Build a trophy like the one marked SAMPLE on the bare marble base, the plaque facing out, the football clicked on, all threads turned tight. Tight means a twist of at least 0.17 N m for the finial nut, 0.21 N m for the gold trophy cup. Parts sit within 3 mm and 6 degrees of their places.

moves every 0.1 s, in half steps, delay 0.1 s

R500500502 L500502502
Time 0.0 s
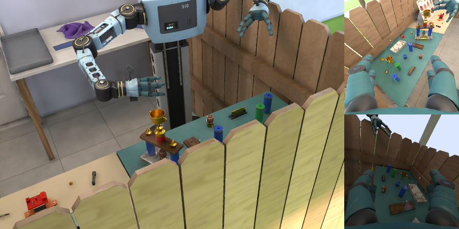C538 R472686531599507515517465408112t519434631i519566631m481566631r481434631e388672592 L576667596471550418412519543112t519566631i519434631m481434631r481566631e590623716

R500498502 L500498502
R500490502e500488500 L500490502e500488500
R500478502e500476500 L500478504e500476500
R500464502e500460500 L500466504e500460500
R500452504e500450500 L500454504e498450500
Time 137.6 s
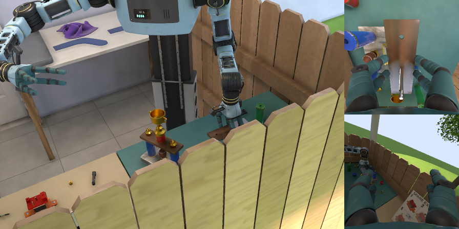C538 R393635468593507463468465412112t519434631i519566631m481566631r481434631e352621564 L539722504500600499455501589050t519533630i519466631m481466631r481533631e541673581

L516466496
hold
hold
hold
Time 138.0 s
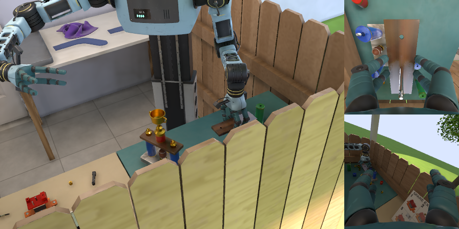C538 R393635468593507463468465412112t519434631i519566631m481566631r481434631e352621564 L542714502500600499455500589050t519533630i519466631m481466631r481533631e543673578

hold
L510502488
L515502472
L527502451
L533502435
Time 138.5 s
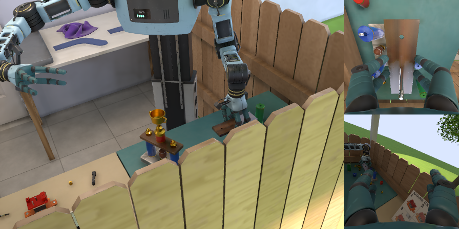C538 R393635469593507463468465412112t519434631i519566631m481566631r481434631e352621564 L543714501500600500455500589050t519533630i519466631m481466631r481533631e543674576

L539502425
L539502423
L535500433
L529500447498502498500
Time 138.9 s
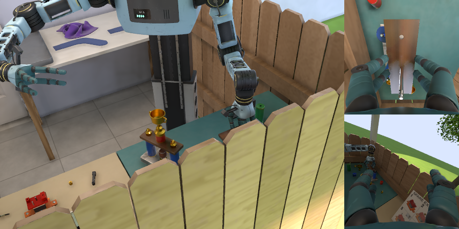C538 R394635468593507463468465412112t519434631i519566631m481566631r481434631e352621564 L549715489500600500455500589050t519533630i519466631m481466631r481533631e546675564

L519504464
L512510478
L506516490
L504518498
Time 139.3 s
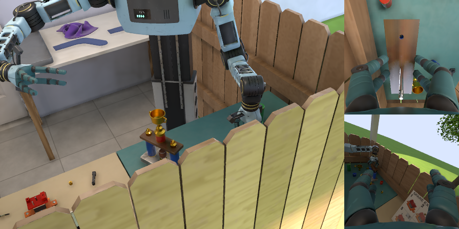C538 R394635468593507463468465412112t519434631i519566631m481566631r481434631e352621564 L552715482501600500455500590050t519533630i519466631m481466631r481533631e548675557

L502518500
L502516502
L500516502
L502514502
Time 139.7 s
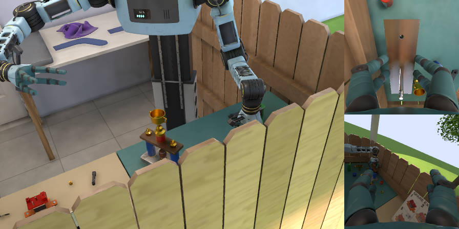C538 R394635468593507463468465412112t519434631i519566631m481566631r481434631e352621564 L553718481501600500456501590050t519533630i519466631m481467631r481533631e547675557

L502514502
hold
hold
Lr499482496
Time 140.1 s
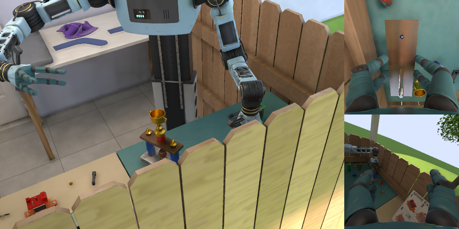C538 R393635468593507463468465412112t519434631i519566631m481566631r481434631e352621564 L553719481501600500456501590050t519533630i519466631m481467631r481533631e547675557

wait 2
L502514502
L502522502
L502528502
L504526502
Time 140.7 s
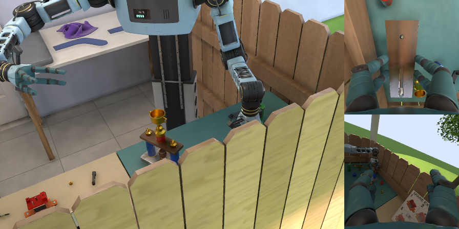C538 R393635468593507463468465412112t519434631i519566631m481566631r481434631e352621564 L552720481501600500456501590050t519533630i519466631m481467631r481533630e547675557

L504518502
L504512502
Lt500487498i499521495m499520496r499480496
hold
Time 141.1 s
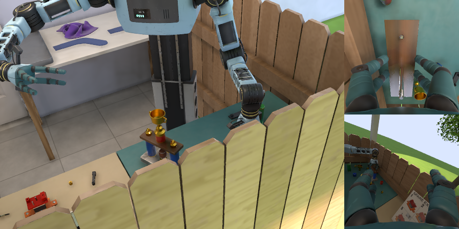C538 R393635469593507463468465412112t519434631i519566631m481566631r481434631e352621564 L552723481501600499456501590050t519533630i519467631m481467631r481533631e547675558

hold
hold
Lt500493499i500511498m500510498r500490498
Lt500501500i500501500m500501500r500501500
Lt500502500i500498500m500498500r500502500
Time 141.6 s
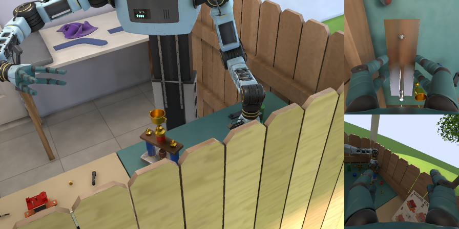C538 R393635468593507463468465412112t519434631i519566631m481566631r481434631e352621564 L553723481500600499456501590050t519533630i519467631m481467631r481534631e547675558

Lt500504500i500496500m500496500r500504500
Lt500507500i500492500m500492500r500507500
Lt500507500r500507500
Lt500504500r500504500
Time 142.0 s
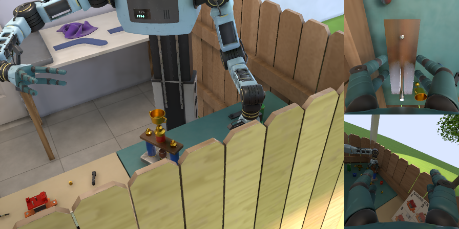C538 R394635468593507463468465412112t519434631i519566631m481566631r481434631e352621564 L553724481501600499456501590059t519538630i519462631m481463631r481538631e547675558

Li500498500m500498500
L502492502
L502474502
L502456502
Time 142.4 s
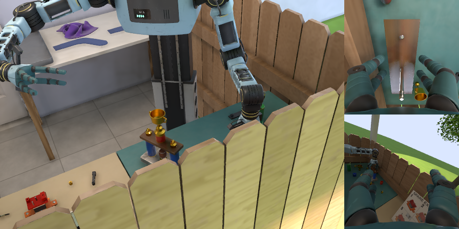C538 R393635468593507463468465412112t519434631i519566631m481566631r481434631e352621564 L553723481501600499456501590068t519542630i519458631m481458631r481542631e547675558

L500446502
L500452502
hold
L502488502
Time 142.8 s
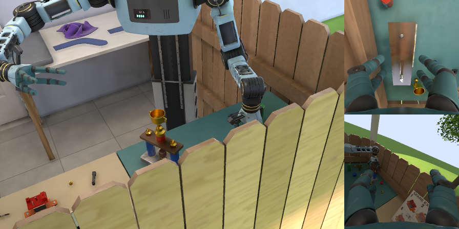C538 R394635468593507463468465412112t519434631i519566631m481566631r481434631e352621564 L553715481501600499456501590068t519542630i519458631m481458631r481542631e548675557

hold
hold
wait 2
R502506502e500506498 L502500500e504506492
R502514502e500514498 Le504514492
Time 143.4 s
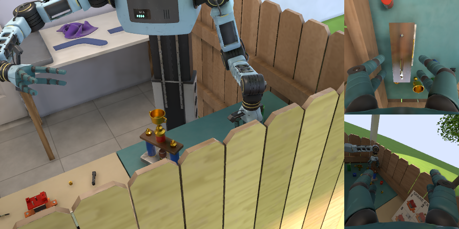C538 R394635468593507463468465412112t519434631i519566631m481566631r481434631e352621564 L553714481501600499456501590068t519542630i519458631m481458631r481542631e548675557

R502524502e500522498 Le504522490
R502530502e500530498 L500500502e504528488
R500538502e500536498 Le504536486
R500544504e500542498 Le506542482
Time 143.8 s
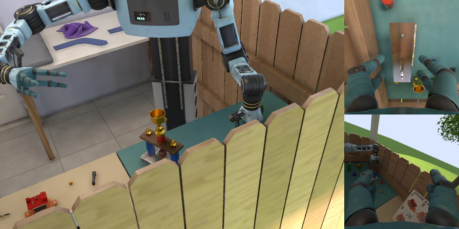C538 R394638468593507463468465412112t519434631i519566631m481566631r481434631e352624564 L553713481501600499456501590068t519542630i519458631m481458631r481542631e548678556

R502548504e500548500 Le524542482
R502552502e500550500 Le564530483
R502554502e500554498 Le594518484
R502556502e500554498 L504502502e604508482
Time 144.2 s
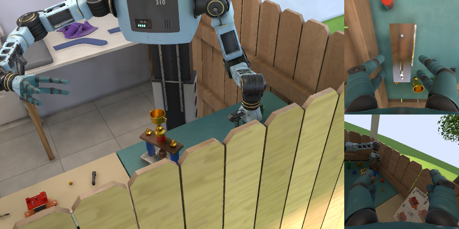C538 R393646468593507463468465412112t519434631i519566631m481566631r481434631e352632564 L552713481501600499455501590068t519542630i519458631m481458631r481542631e552684554

R504554502e500554498 Le594504478
R502552502e500550498 Le580504478
R502548502e500546498 Le566504479
R500544502e500542498 L500502502e552504481
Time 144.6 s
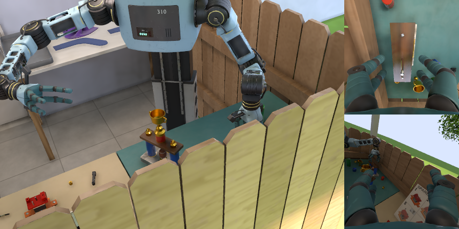C538 R394655468593507463468465412112t519434631i519566631m481566631r481434631e352641564 L553713481501600499456501590068t519542630i519458631m481458631r481542631e568686552

R500536502e500534498 L500504502e540502483
R500530504e500528498 Le530502485
R502522504e500518498
Re500510498
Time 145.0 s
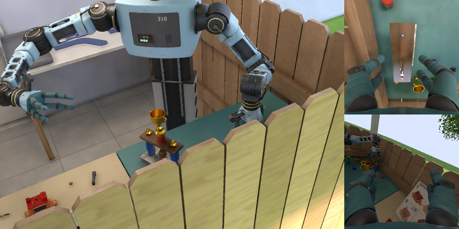C538 R394661468593507463468465412112t519434631i519566631m481566631r481434631e352647564 L553713481501600499456501590068t519542630i519458631m481458631r481542631e575686549

hold
R500502502
hold
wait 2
L470494489t500499500i500501500r500499500e503490468
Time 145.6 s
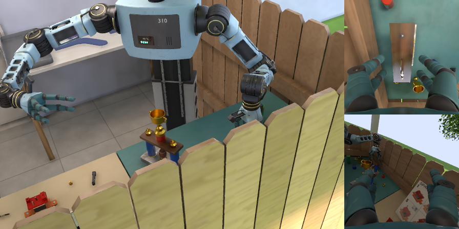C538 R394662468593507463468465412112t519434631i519566631m481566631r481434631e352648564 L553713481501600499456501590068t519542630i519458631m481458631r481542631e576687549

L437486473e501482438
L403478456500502500500e492476408
L385478446500506502500e476474392
L373480442500508502500e458478387
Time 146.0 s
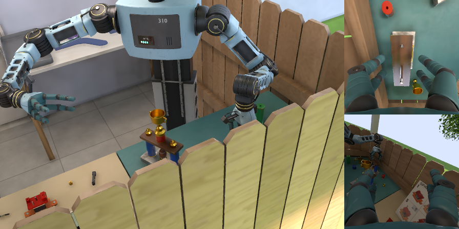C538 R394662469593507463468465412112t519434631i519566631m481566631r481434631e352648564 L545712477501600500456501590067t519541630i519459631m481458631r481542631e576685541

L369488440500508502500e446478387
L367500441500508502500e440472393
L369516442498508502500e438466401
L375540444498510502500e440464415
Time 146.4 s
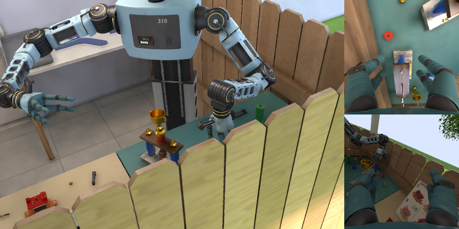C538 R394662468593507463468465412112t519434631i519566631m481566631r481434631e352648564 L524709467501600501460500592066t519541630i519459631m481458631r481541631e568681523

L385566448498510502500e437476433
L399588454498508504500e429494451
L411604460498508504500
L421614465496508504500
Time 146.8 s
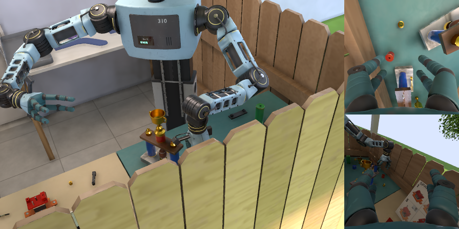C538 R393662468593507463468465412112t519434631i519566631m481566631r481434631e352648564 L504718458501600502464499593066t519541630i519459631m481458631r481541631e557677511

L431618469496508502500
L450610479
L470594489
L486564496
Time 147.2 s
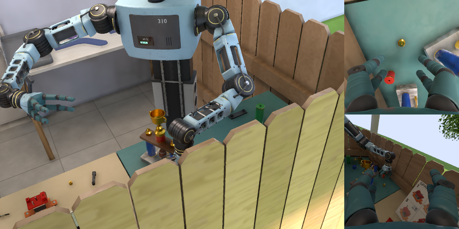C538 R393662468593507463468465412112t519434631i519566631m481566631r481434631e352648564 L492736453501600502468499595066t519541630i519459631m481458631r481541631e544680508

hold
hold
hold
hold
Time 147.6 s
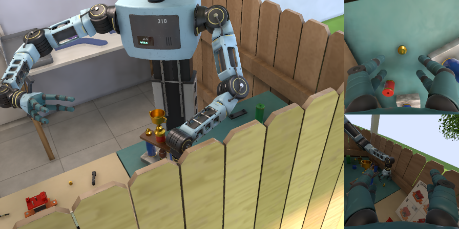C538 R393662468593507463468465412112t519434631i519566631m481566631r481434631e352648564 L490744452500600501469500595066t519541630i519459631m481458631r481541631e541682509

hold
L498512502t500487500i500512500m500512500r500488500
L496522502
L494532502t500488500i500512500m500512500r500488500
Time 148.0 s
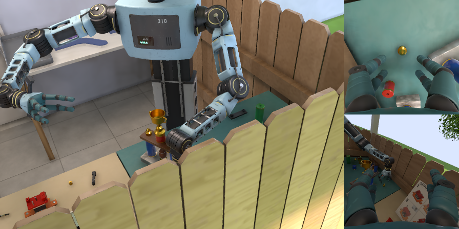C538 R393662468593507463468465412112t519434631i519566631m481566631r481434631e352648564 L490745452500600500469500595054t519535631i519464631m481463631r481536631e541682509

L496538500498502500500t500498500i500505500m500504500r500495500
L498542500t500490498i500516496m500516496r500484496
L500542502t500497500i500505499m500506499r500495499
L502536502t500488497i500517495m500518495r500483495
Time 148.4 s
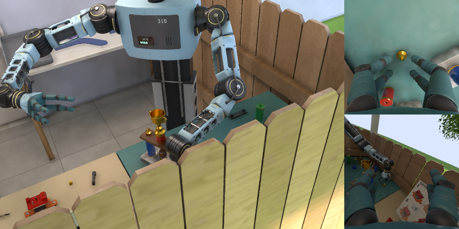C538 R393662468593507463468465412112t519434631i519566631m481566631r481434631e352648564 L489751452500600500469500595031t519524630i519477630m481476630r481523630e539683510

L502530502t500503502i500495502m500496502r500504502
L502518502500500502500t500504501i500494502m500494502r500506502
Lt500506502i500490503
Li500495501
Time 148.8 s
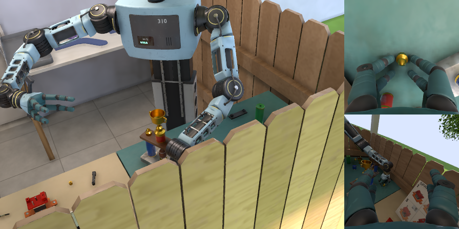C538 R393662468593507463468465412112t519434631i519566631m481566631r481434631e352648564 L489755452500600500469500595032t519525631i519477630m481477631r481523630e537684510

Li500498500
L502502502
hold
Lt500488500i500512500m500512500r500489500
L504502502
Lt500494500i500511500m500511500r500489500
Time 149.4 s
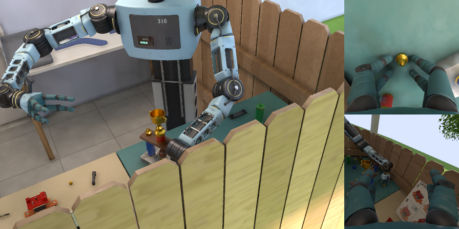C538 R393662468593507463468465412112t519434631i519566631m481566631r481434631e352648564 L489756452499600500469500595031t519523631i519476631m481476631r481524631e537684510

Li500499500r500495500
Lt500493498i500508497m500506498r500495498
Lt500484493i500521491m500517491r500484492
Lt500477489i500532483m500527484r500474485
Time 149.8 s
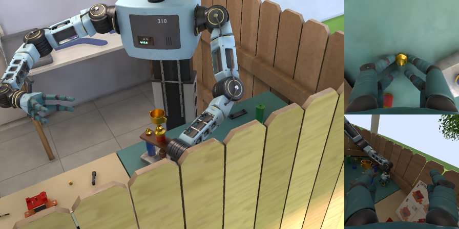C538 R393662468593507463468465412112t519434631i519566631m481566631r481434631e352648564 L489755452499600500469500595021t519518632i519481631m481487631r481513631e537684510

L502502502t500477489i500534482m500524485r500476486
Li500535480m500520487
Li500536480m500520487r500479487
L504482502
L506450504500498500500i500535480
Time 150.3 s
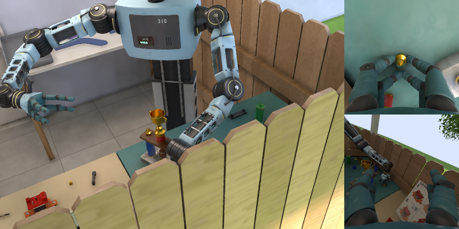C538 R393662468593507463468465412112t519434631i519566631m481566631r481434631e352648564 L489756452499600500469500595017t519515630i519481631m481496627r481506627e537684510

L518416510500496500500
L538394519500494500500
L559384529500492500500
L575382535502490500500
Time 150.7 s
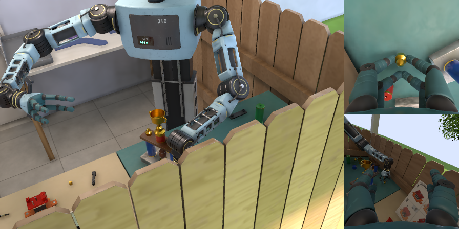C538 R393662468593507464468465412112t519434631i519566631m481566631r481434631e352648564 L492745453499600499468500595017t519515630i519481631m481496627r481506627e543683511

L583382538502488500500
L585384540502486498500
L587386540502486498500e582458512
L585386540502484498500e590434506
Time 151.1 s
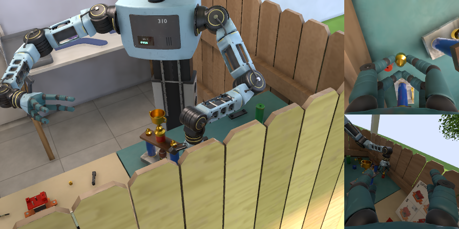C538 R393662468593507464468465412112t519434631i519566631m481566631r481434631e352648564 L504725459499600499462501592017t519515630i519481631m481496627r481506627e558680514

L589388542504484498500e600410506
L593392546504484498500e600400514
L603404550504484500500e605392534
L611420556504482500500e603396558
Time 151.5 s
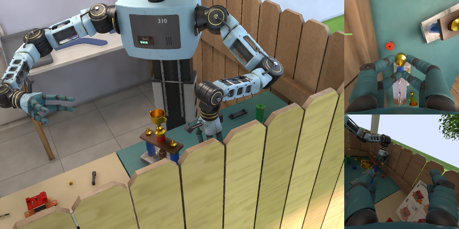C538 R393662468593507464468465412112t519434631i519566631m481566631r481434631e352648564 L518706465500600498454501589017t519515630i519481631m481496627r481506627e574668516

L621442560504482500500e602384580
L629464564502482500500e594368602
L633480565502484500500
L633490567502484500500
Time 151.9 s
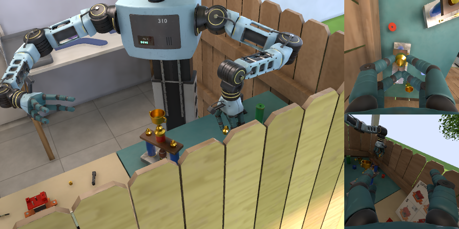C538 R394662468593507464468465412112t519434631i519566631m481566631r481434631e352648564 L536696474500600499446501584017t519515630i519481631m481496627r481506627e592649528

L633500565502486500500
L631510566502486500500
L617536558500486500500
L593570546500488500500i500536479
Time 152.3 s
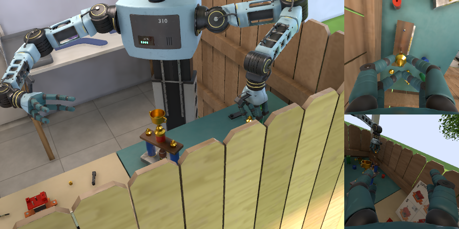C538 R394662469593507464468465412112t519434631i519566631m481566631r481434631e352648564 L558695485500600500439500579017t519515630i519481631m481496627r481506627e597619547

L563592531500490500500
L534596517
L516576508
L504546504500498498500
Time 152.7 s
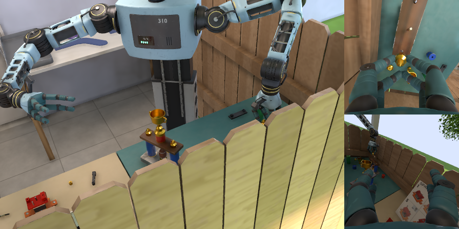C538 R394662468593507463468465412112t519434631i519566631m481566631r481434631e352648564 L570708491499600500435500576017t519515630i519481631m481496627r481506627e596614551

hold
hold
hold
hold
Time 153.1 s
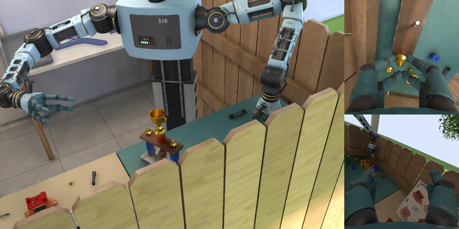C538 R394662468593507463468465412112t519434631i519566631m481566631r481434631e352648564 L571713491500600500434500575017t519515630i519481631m481496627r481506627e597616549

hold
L496508502
L492512504
L490516506
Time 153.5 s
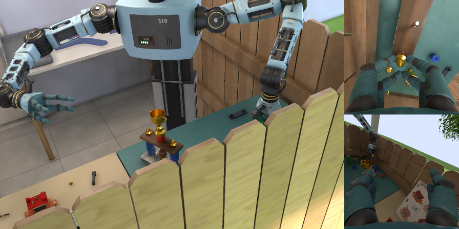C538 R394662468593507463468465412112t519434631i519566631m481566631r481434631e352648564 L570714491500600500434500575017t519515630i519481631m481496627r481506627e597617549

L490518506
L494518504
L496518504
L500516502
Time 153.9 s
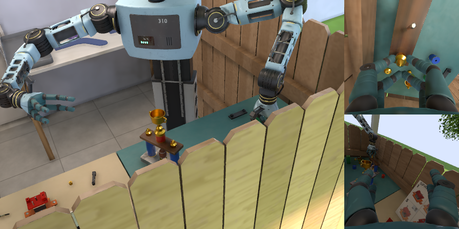C538 R394662468593507463468465412112t519434631i519566631m481566631r481434631e352648564 L569717491500600500434500575017t519515630i519481631m481496627r481506627e597618548

L500514502
L500512502
L500510502
hold
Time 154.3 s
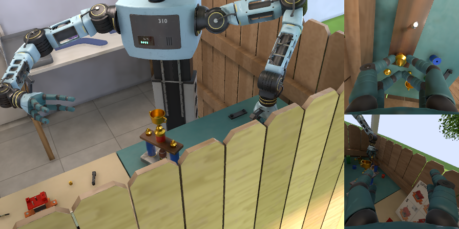C538 R394662468593507463468465412112t519434631i519566631m481566631r481434631e352648564 L569719491500600500434500575017t519515630i519481631m481496627r481506627e597620547

hold
hold
hold
hold
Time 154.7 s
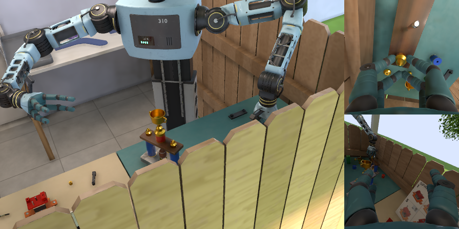C538 R394662468593507463468465412112t519434631i519566631m481566631r481434631e352648564 L569719492500600500434500575017t519515630i519481631m481496627r481506627e597620547

hold
L498502502t500479491
L496502502
hold
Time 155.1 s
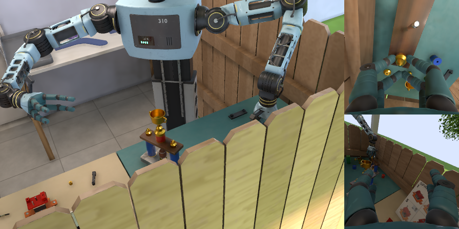C538 R394662468593507463468465412112t519434631i519566631m481566631r481434631e352648564 L569719491500600500434500575017t519515631i519481631m481496627r481506627e597620547

hold
hold
L498504502
L498506502t500480491i500535480r500480488
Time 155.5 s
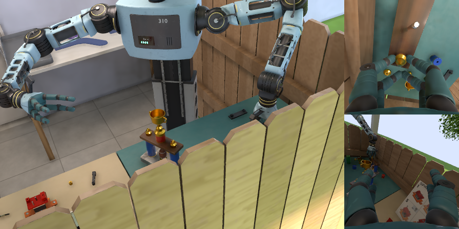C538 R394662468593507463468465412112t519434631i519566631m481566631r481434631e352648564 L569719491500600500434500575017t519515631i519481631m481496627r481506627e597620547

L498508502500508500500
L500506500500518500500
L502504498500538500500
L506502498500558500500m500519488r500481488
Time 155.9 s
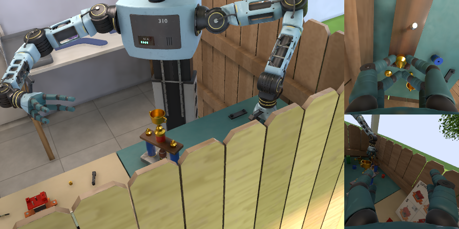C538 R394662468593507463468465412112t519434631i519566631m481566631r481434631e352648564 L569720491500600500438500579016t519514630i519482631m481496627r481506627e598621546

L506500496500570500500t499484494i500530484m500516491r500484491
L506500494500576500500t499490497i500522490m500507496r500492496
L506496492500578500500i500524489m500509496r500491496
L504494492500574500500t500487495i500526487m500511494r500489494
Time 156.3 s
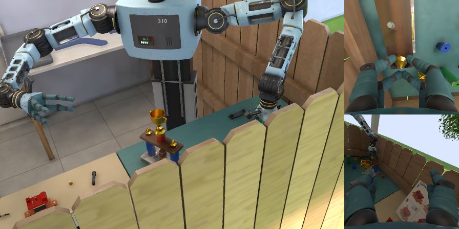C538 R394662468593507463468465412112t519434631i519566631m481566631r481434631e352648564 L570720490500600500472500596016t518515631i519482631m481495627r481506627e598621546

L504494496500554500500t500485494i500528486m500514493r500487493
Lt500483492i500529485m500515491r500485491
hold
L502496502t500484493i500528485m500514492r500486492
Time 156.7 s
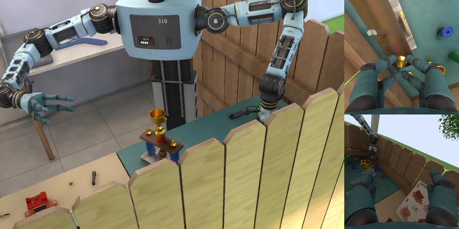C538 R394662468593507463468465412112t519434631i519566631m481566631r481434631e352648564 L570720489500600500501500600016t519515631i519483631m481495627r481506627e598622546

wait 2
L500500502t500492497i500515494m500507496r500493496
L498502502t499500500i500500501m500500499r500499500
Lt500502500i500498500m500498500r500502500
L496502502t500504500i500496500m500496500r500504500
L490502500t500505499i500495499m500491501r500508501
